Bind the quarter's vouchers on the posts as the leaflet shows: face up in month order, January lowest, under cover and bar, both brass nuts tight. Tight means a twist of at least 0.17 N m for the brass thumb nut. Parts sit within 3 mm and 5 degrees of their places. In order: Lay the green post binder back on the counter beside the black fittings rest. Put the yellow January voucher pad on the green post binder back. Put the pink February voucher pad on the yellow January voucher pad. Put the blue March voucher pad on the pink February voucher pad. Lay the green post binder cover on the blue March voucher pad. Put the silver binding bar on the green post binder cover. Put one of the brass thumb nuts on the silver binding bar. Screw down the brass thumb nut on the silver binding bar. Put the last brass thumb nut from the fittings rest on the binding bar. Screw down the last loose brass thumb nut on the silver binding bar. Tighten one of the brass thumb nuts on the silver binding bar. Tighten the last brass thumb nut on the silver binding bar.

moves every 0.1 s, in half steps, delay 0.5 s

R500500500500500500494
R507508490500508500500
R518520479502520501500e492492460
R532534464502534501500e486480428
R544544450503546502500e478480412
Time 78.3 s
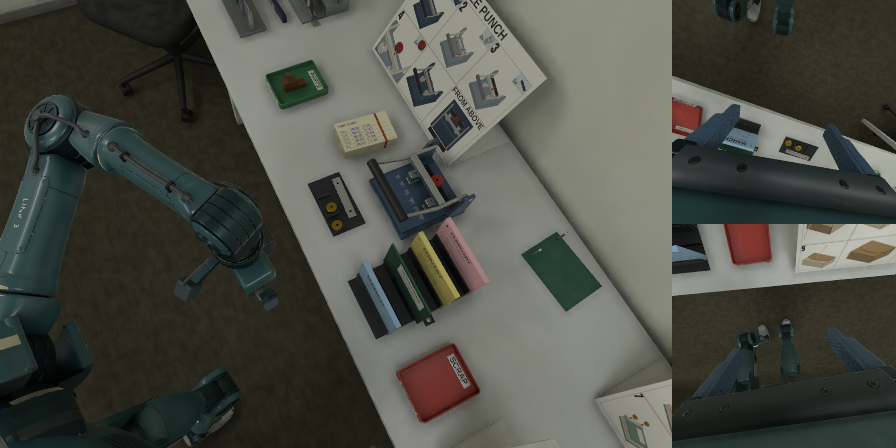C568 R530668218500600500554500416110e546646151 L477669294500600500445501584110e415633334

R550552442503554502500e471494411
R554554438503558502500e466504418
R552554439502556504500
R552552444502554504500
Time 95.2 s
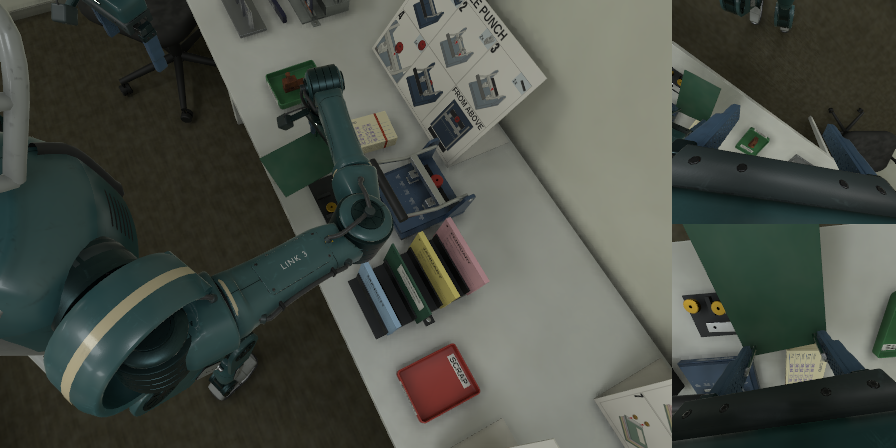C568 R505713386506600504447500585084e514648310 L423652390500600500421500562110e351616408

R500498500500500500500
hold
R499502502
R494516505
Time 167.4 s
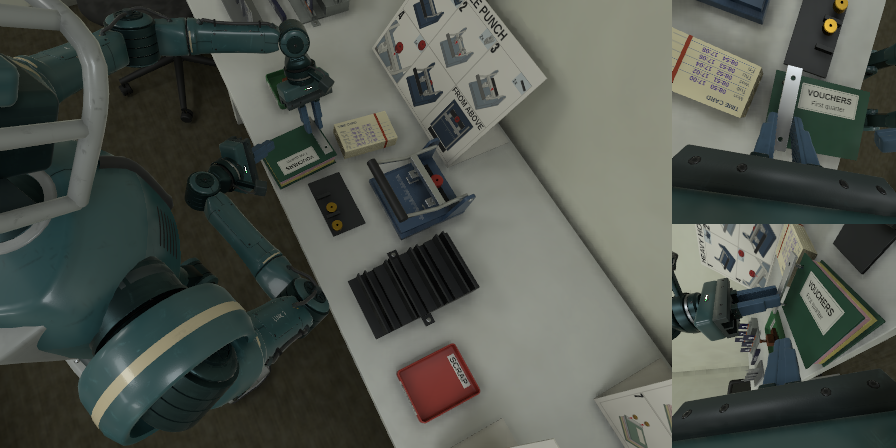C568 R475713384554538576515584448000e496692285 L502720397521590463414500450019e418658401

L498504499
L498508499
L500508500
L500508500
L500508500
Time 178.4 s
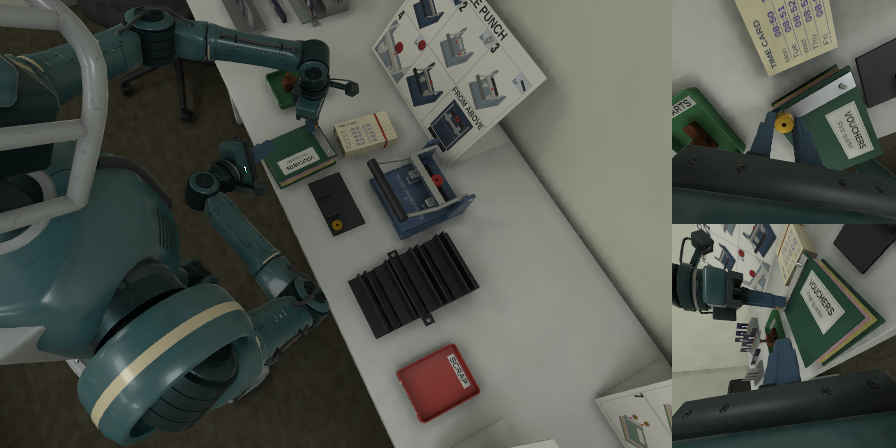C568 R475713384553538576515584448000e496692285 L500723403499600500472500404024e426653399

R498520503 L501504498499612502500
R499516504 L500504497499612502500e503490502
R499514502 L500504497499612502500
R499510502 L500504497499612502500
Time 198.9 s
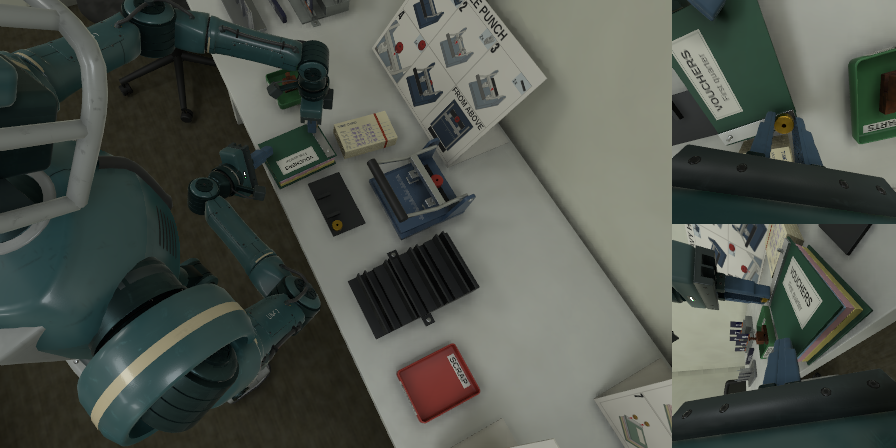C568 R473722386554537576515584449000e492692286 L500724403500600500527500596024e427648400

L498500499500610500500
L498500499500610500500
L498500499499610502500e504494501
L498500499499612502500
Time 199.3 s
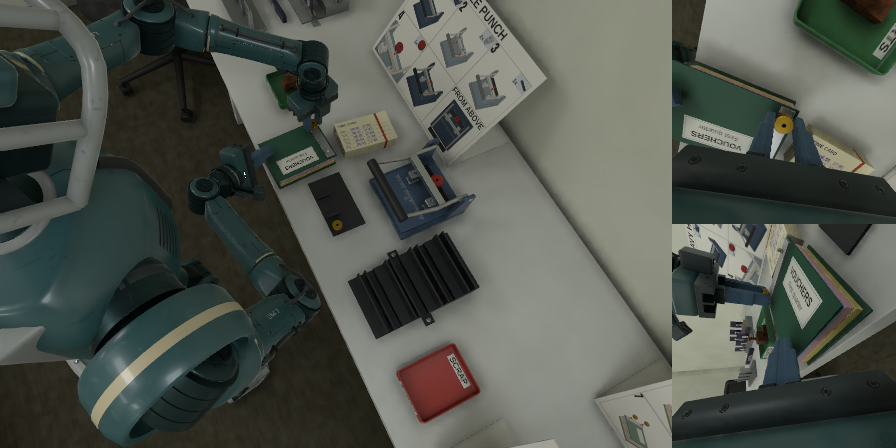C568 R473722386554537576515584449000e492692286 L500724403500600500589500546024e427647400

L498500499500612503500
L498500499500610503500
L498500499499602502500e503496500
L498500499499564502500
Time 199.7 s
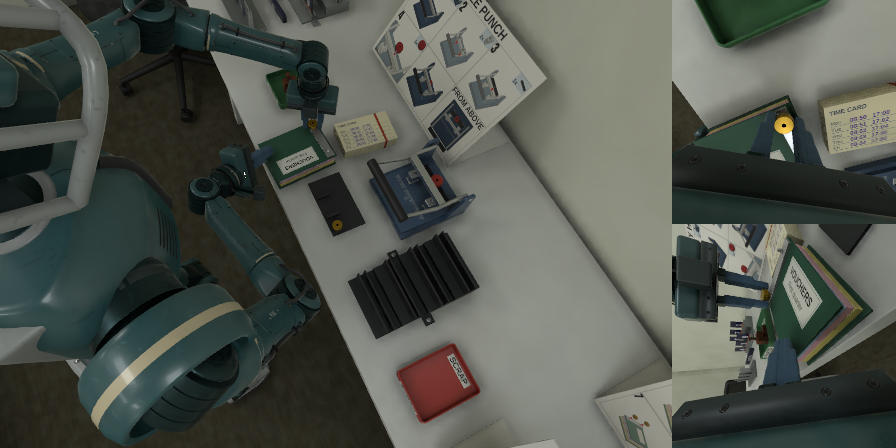C568 R473722386554537576515584449000e492693286 L500724403501600500594499466024e428646401

L498500499499524502500
hold
hold
L498500499500452500514
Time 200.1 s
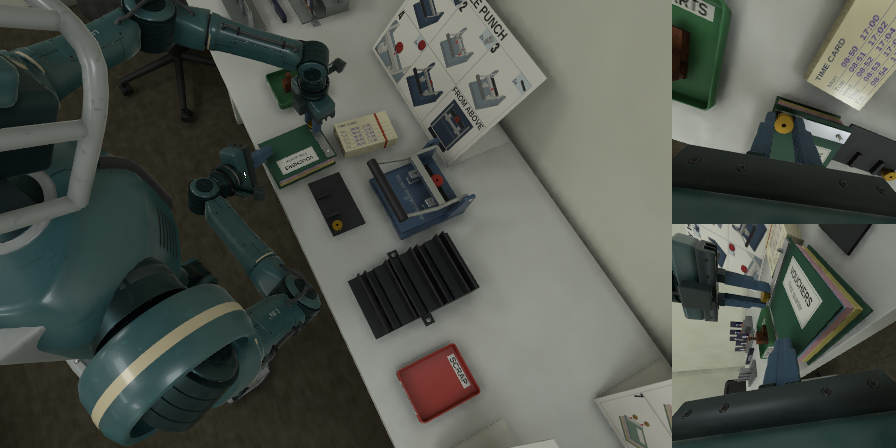C568 R473722386554537576515584449000e492693286 L500724403500600500539500408024e428646401

L500500500500406500510
L499500502500390500500e500502500
L499502502500390500500
L500502503500388500500e500498500
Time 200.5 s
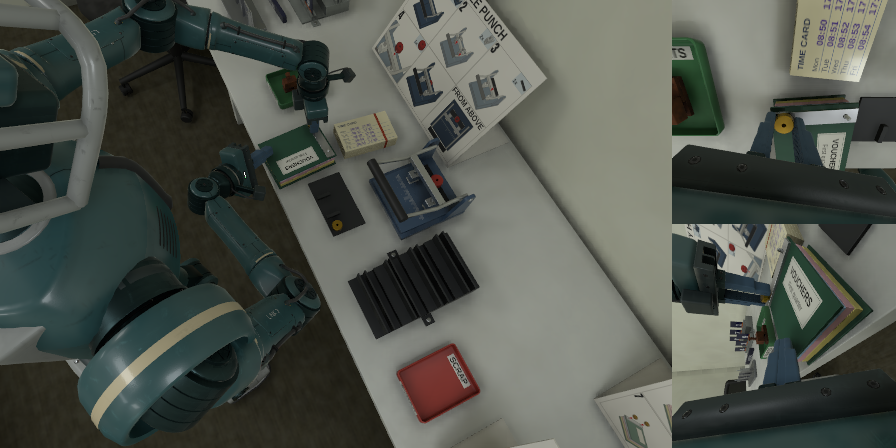C568 R473722386554537576515584449000e492692286 L500724403500600500521500402024e428645401

L502502501500388500500
L502500501501390498500
L500500500501390498500
L499500502500390500500e497500500
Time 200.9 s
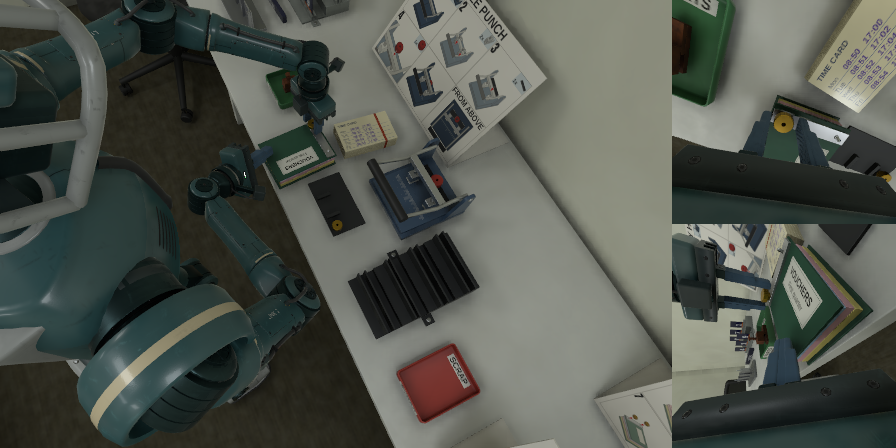C568 R473722386554536576515584449000e492693286 L500724402500600500575500434034e428646401

L500502500500390500500
L502502501500388500500
L500500500500388500500
L500500500501390498500e499500502
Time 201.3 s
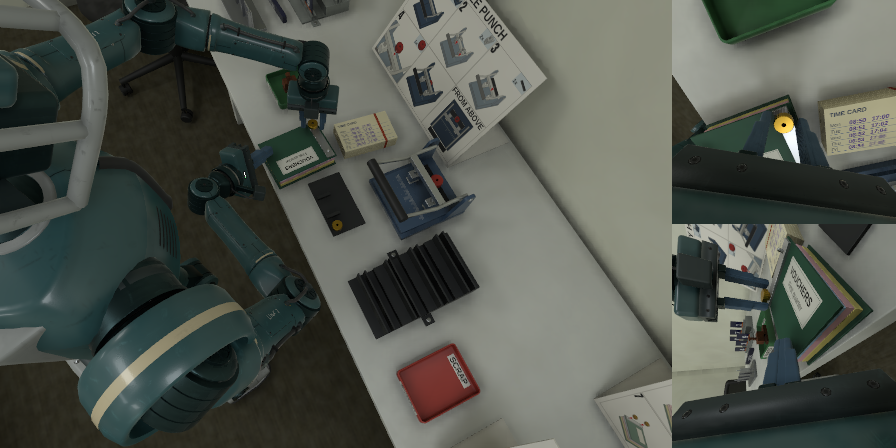C568 R473722386554536576515584449000e492693286 L500724402500600500599500511034e427647401

L500502500501390498500
L502500501500390500500
L500502500498390499500
L500500500501390498500e500502500
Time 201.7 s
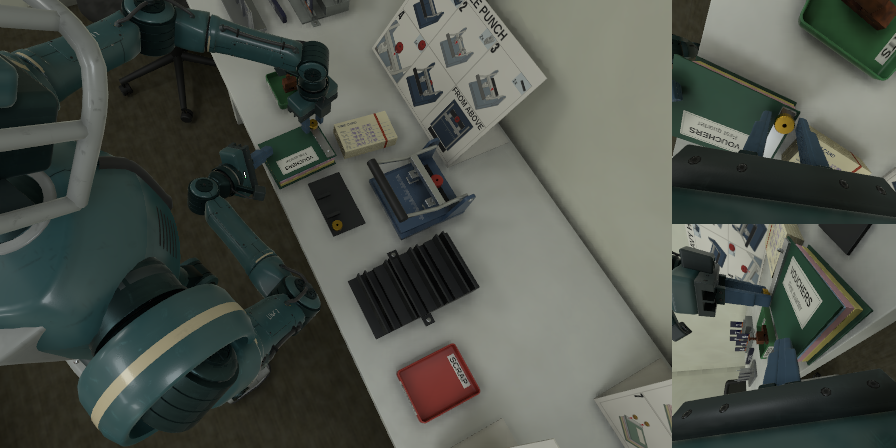C568 R473722386554536576515584449000e492693286 L500724403500600500559500581034e427648400

L499502502501388498500
L502500501500388500500
L500502500498390499500e501504498
L500502500500390497500
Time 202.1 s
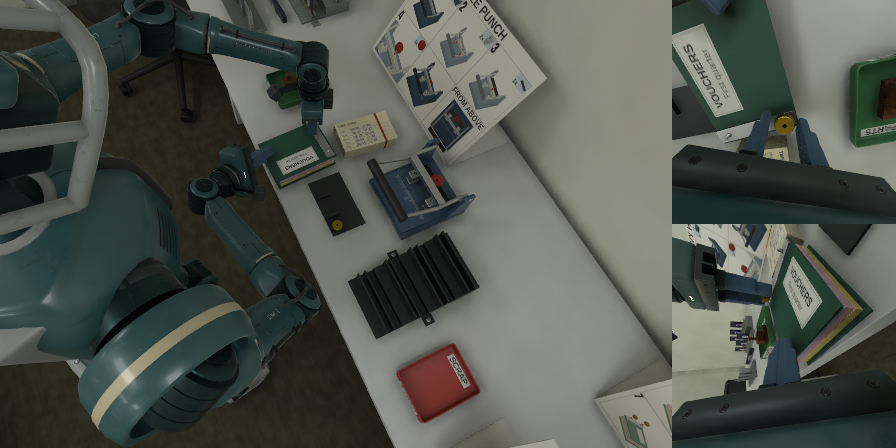C568 R473722386554536576515584449000e492693286 L500724402500600500481500598034e427649400

L500500503501390498500
L502500501500390500500
L501500498500390500500e501504498
L500502500500388500500
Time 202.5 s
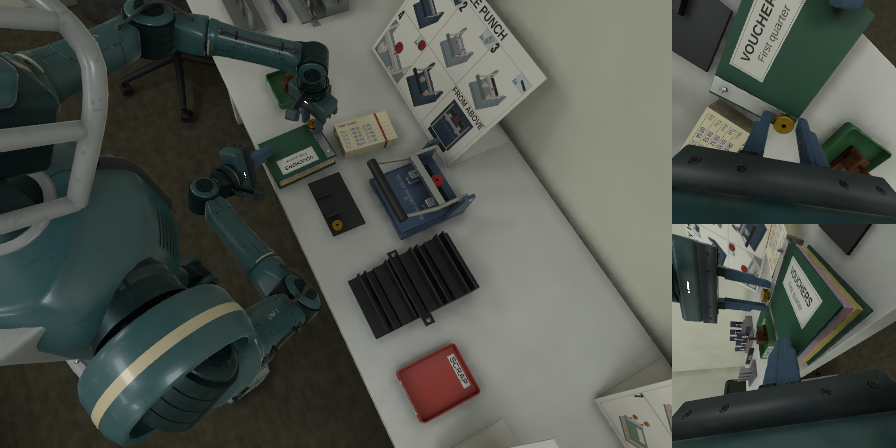C568 R473722386554537576515584449000e492693286 L500724402500600500414500552034e427650400

L500502503501388498500
L500502500501390498500e498508499
L500500500501398498494
L500500503500440500500
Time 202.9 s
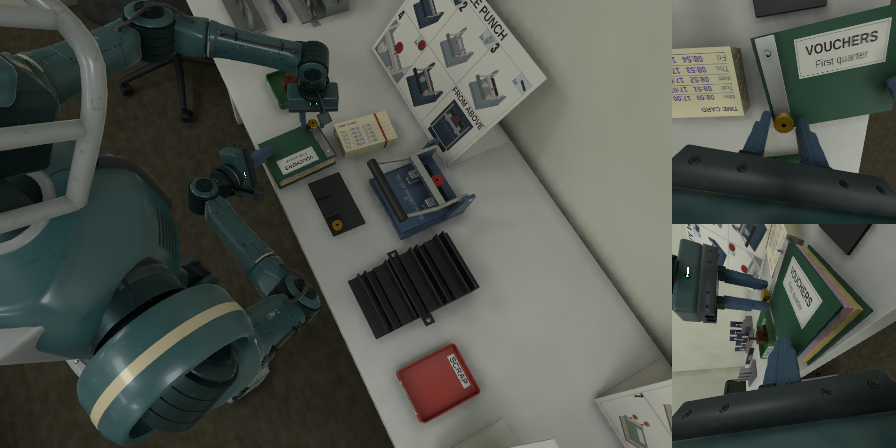C568 R473722386554536576515584449000e492693286 L500724402500600500404500472034e427651399

L499502502498490499494
L500502500500546500494
L500502500500590500500e502488504
L501500498499608502494
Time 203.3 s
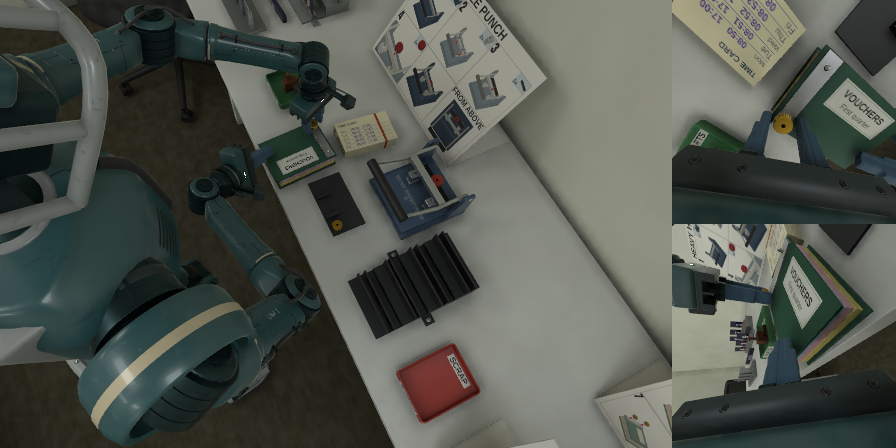C568 R473722386554536576515584449000e492693286 L500724402500600500455500411034e426653399

L501500498499610502500
L501500498499610502494
L500500500499610502500
L500500500499610502500e503488502
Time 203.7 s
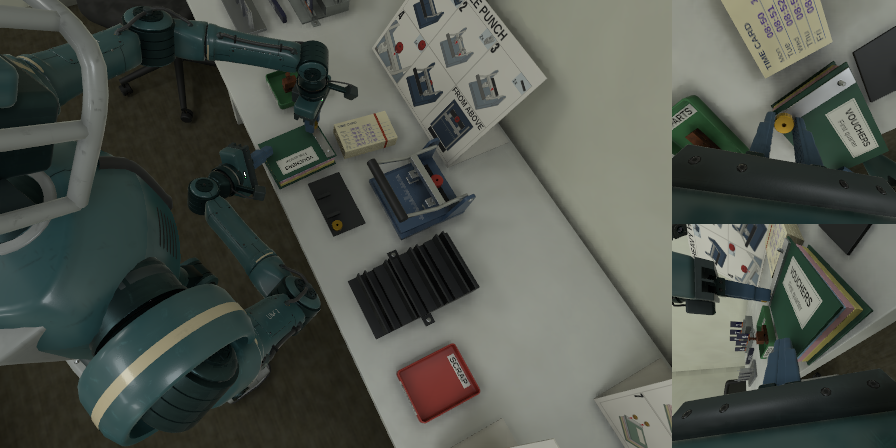C568 R473722386554536576515584449000e492693286 L500724403500600500449500414024e426652400

L498500499499610502500
L498500499500610503500
L498500499500610503500
L498500499500612503500e504492501
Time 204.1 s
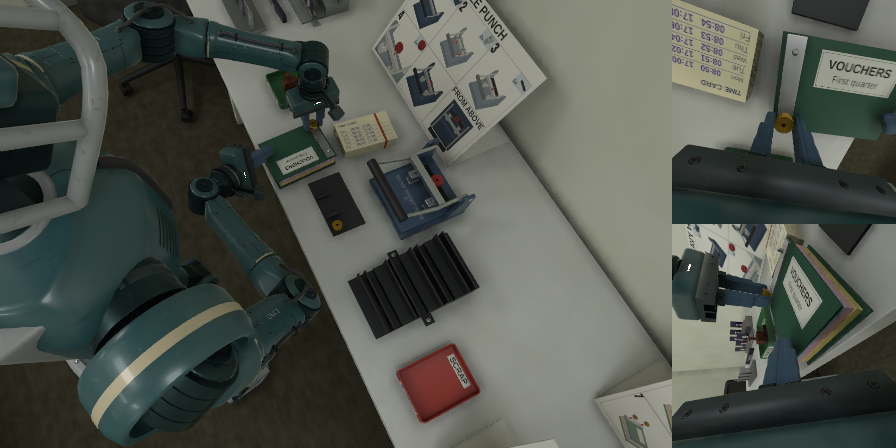C568 R473722386554537576515584449000e492693286 L500724403500600500402500479024e426651400

L498500499499612502500
L498500499500610503500
L498500499500610503500e504492501
L498500499500610503500
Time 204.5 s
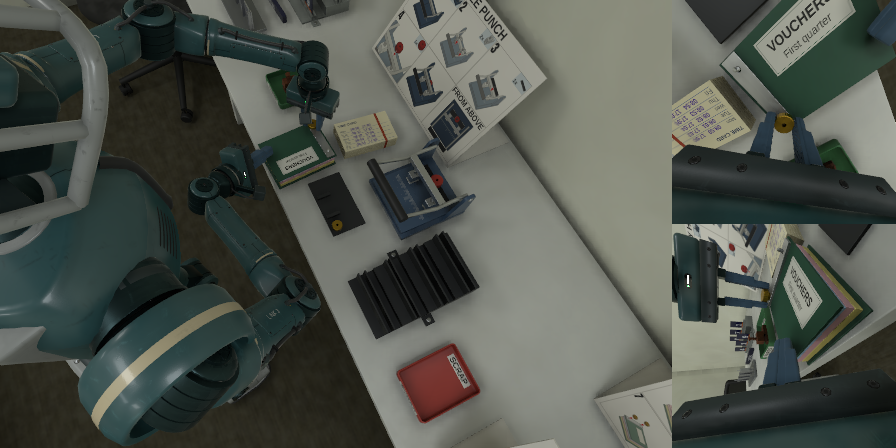C568 R473722386554537576515584449000e492693286 L500724403500600500418500557024e427650400

L498500499499610502500
L498500499499612502500
L500500500500612503500e501494498
L500500500500610503500
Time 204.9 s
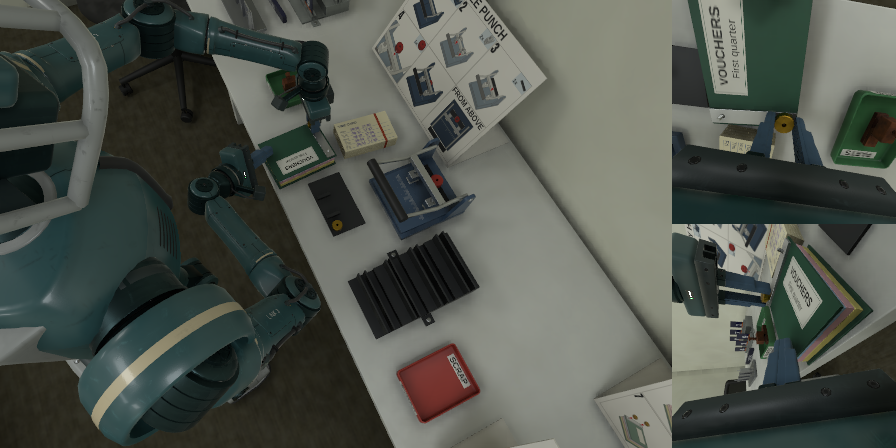C568 R473722386554537576515584449000e492693286 L500724403501600500486500599024e427648400

L500500500499610502500e500494500
L500500500499612502500
L499500502500612500500e500492503
L499500502500612500500
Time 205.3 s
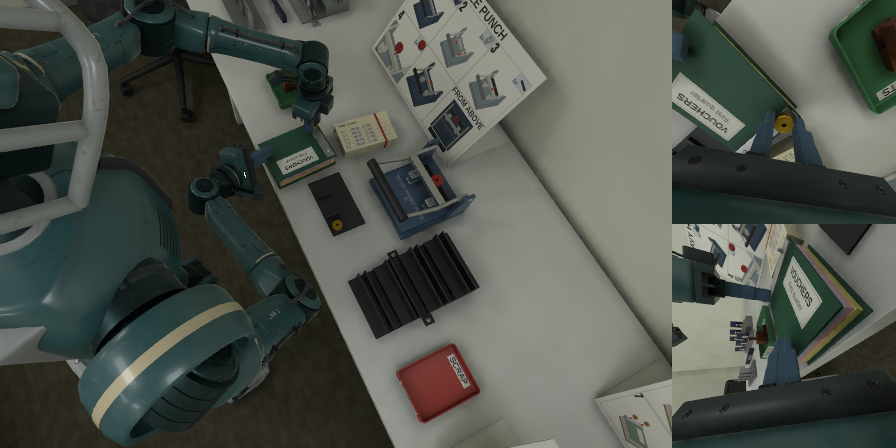C568 R473722386554537576515584449000e492693286 L500724403501600500563500578024e427648400

L499500502499610502500
L500500500499610502500
L500500500499612502500e500496500
L500500500500612500500
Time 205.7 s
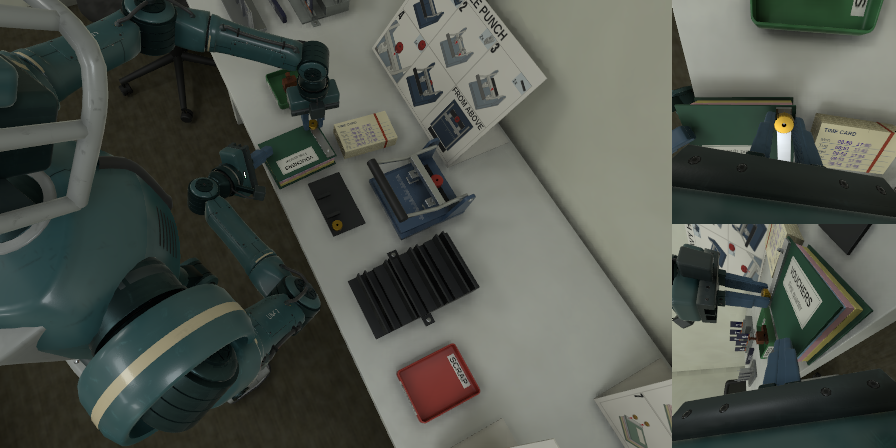C568 R473722386554537576515584449000e492693286 L500724402500600500600500507024e428646401

L500500500500604500500
L500500500500566500500e504494501
hold
L500500500500506500500
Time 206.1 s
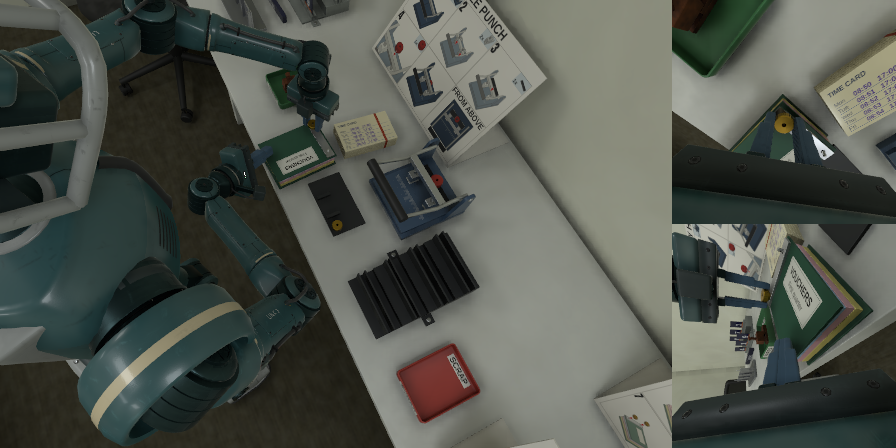C568 R473722386554537576515584449000e492693286 L500724402500600500573500432024e428646401

hold
hold
L500500500500454500515
L500500500500408500510
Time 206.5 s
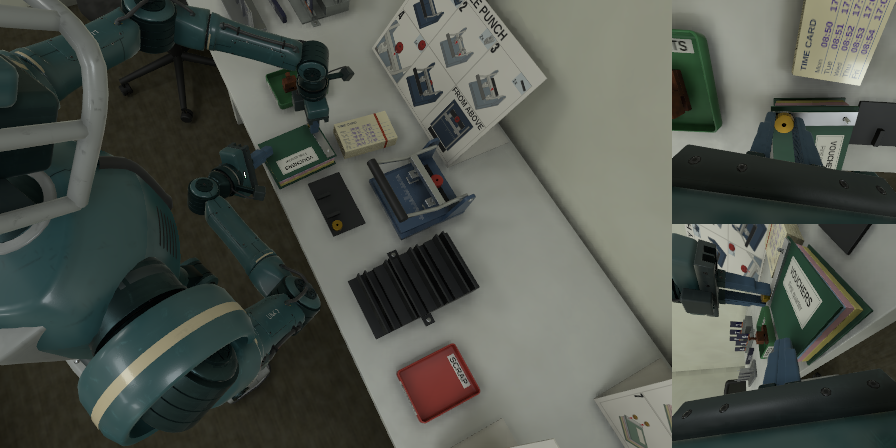C568 R473722386554537576515584449000e492693286 L500724402500600500522500403024e428645401

L500502500500392500500
L500502503500390500500e503498500
L500502503500390500500
L502500501501390498500
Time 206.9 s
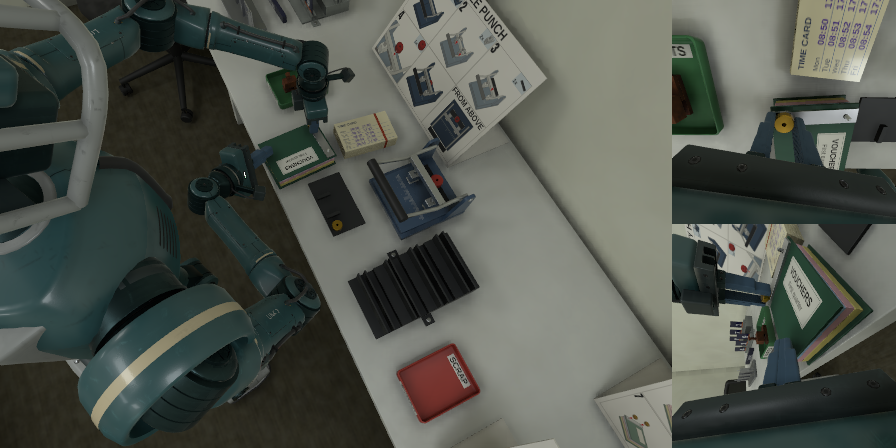C568 R473722386554537576515584449000e492693286 L500724402500600500525500403024e428645401

L500502500500388500500
L500500500500388500500
L500502500500390500500e503500500
L500502500500390500500
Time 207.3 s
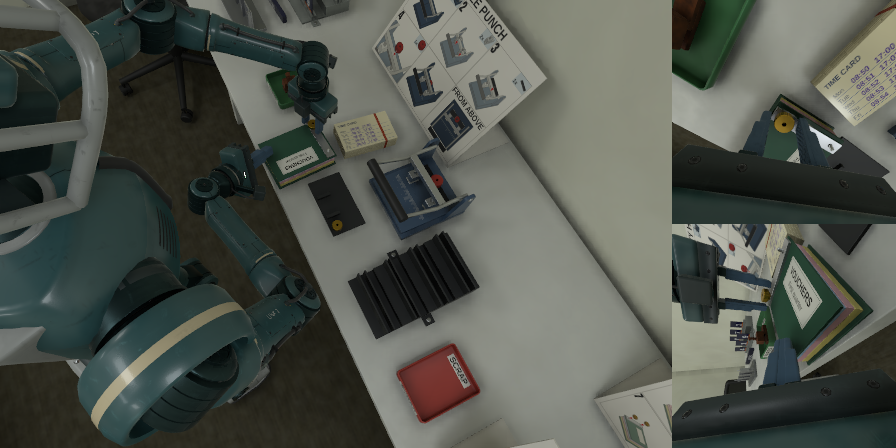C568 R473722386554537576515584449000e492693286 L500724403500600500587500451034e428646401

L502500501500390500500
L500500500500390500500
L500502500501390498500e500502500
L499502502501398498494
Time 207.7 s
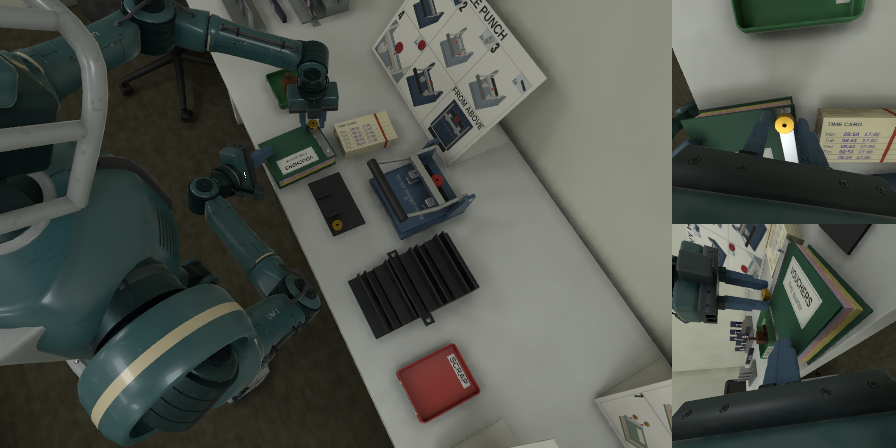C568 R473722386554537576515584449000e492693286 L500724402500600500595500532034e427647401

L502500501500438500500
L500502500499490502494
L502500501500548500494
L500500500500590500494
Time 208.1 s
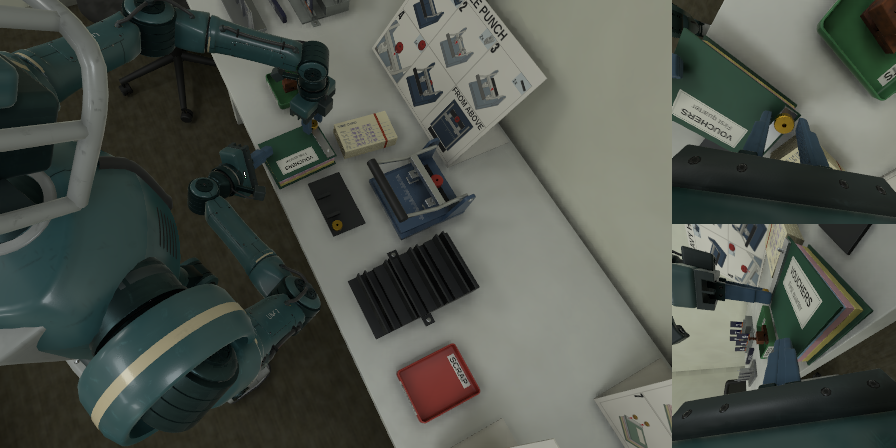C568 R473722386554537576515584449000e492693286 L500724402500600500541500591034e427648400

L500500500499608502500e502492501
L500500500499610502500
L501500498500612500500
L500502500500612500500
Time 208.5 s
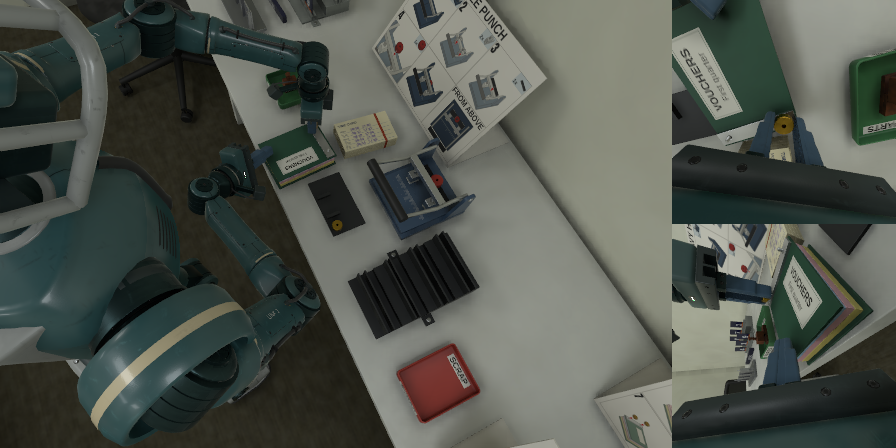C568 R473722386554537576515584449000e492693286 L500724403500600500512500599025e427648400

L500502500499612502500e503492500
L498502499499610502500
L498502499500612500500
L499500502500612500500
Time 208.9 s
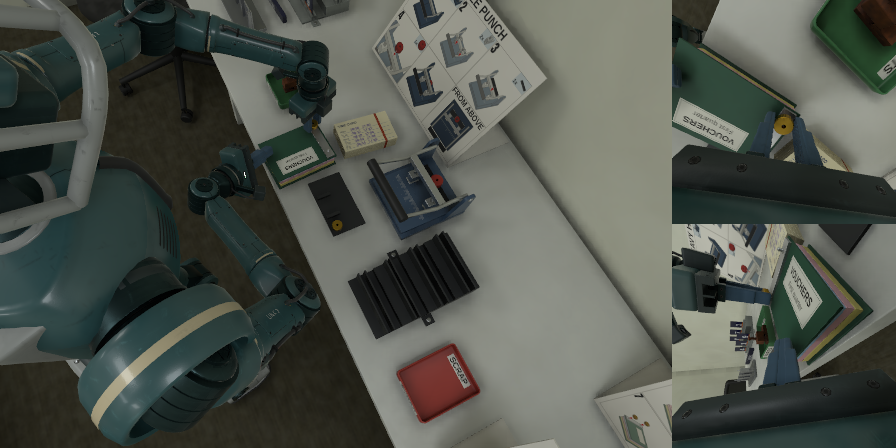C568 R473722386554537576515584449000e492693286 L500724403500600500579500562025e427647401

L499500502500610503500e503492500
L499500502500604503500
L500500503500566500500
L500502503500524500500
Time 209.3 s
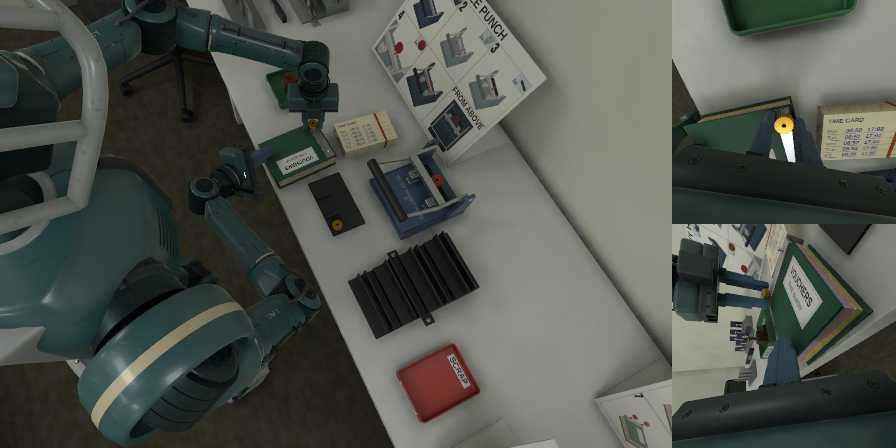C568 R473722386554537576515584449000e492693286 L500724402500600500599500484025e428646401

hold
hold
L499502502500502500504
hold
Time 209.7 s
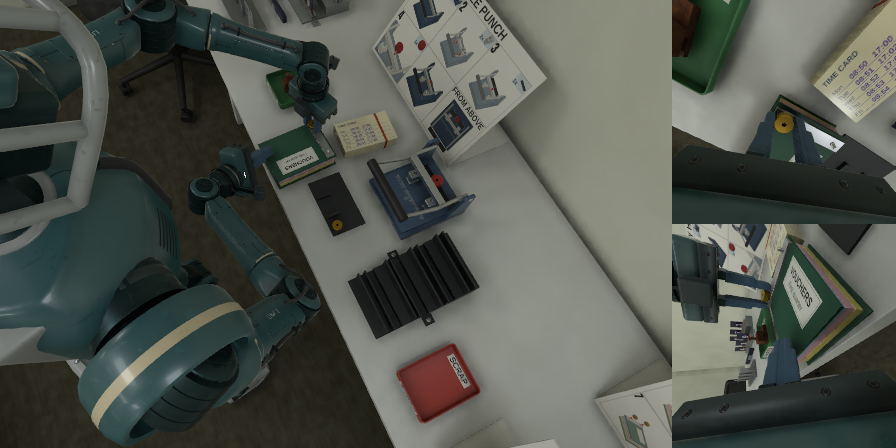C568 R473722386554537576515584449000e492693286 L500724402500600500560500420024e428646401

L499502502500524500500
L499502502500566500500
L499500502502572501500
L500500500502540501500
L502500501
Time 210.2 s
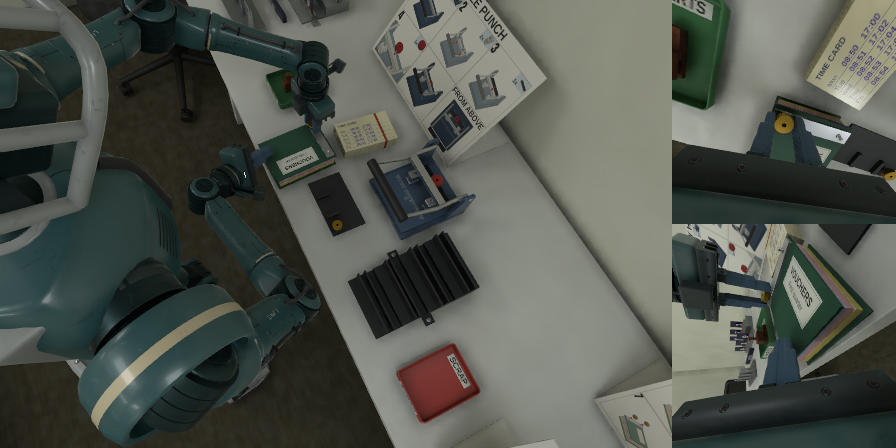C568 R473722386554537576515584449000e492693286 L500724402500600500556500417024e428646401

hold
hold
L502500501500500500514
hold
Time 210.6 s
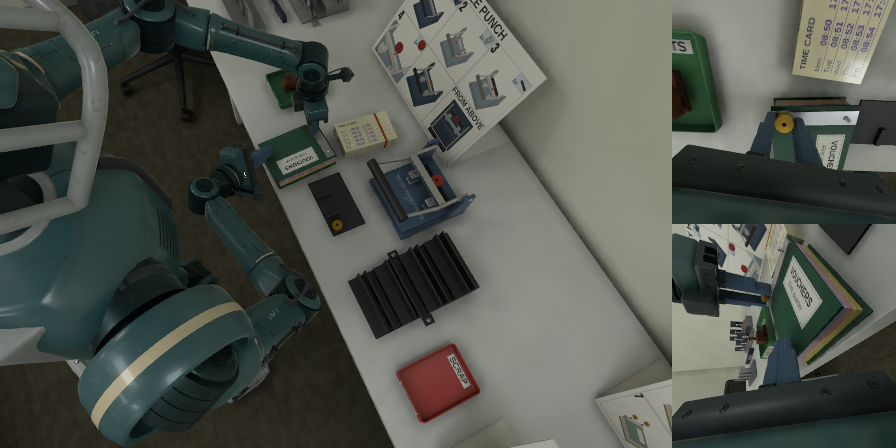C568 R473722386554537576515584449000e492693286 L500724402500600500521500402024e428646401

hold
hold
hold
hold
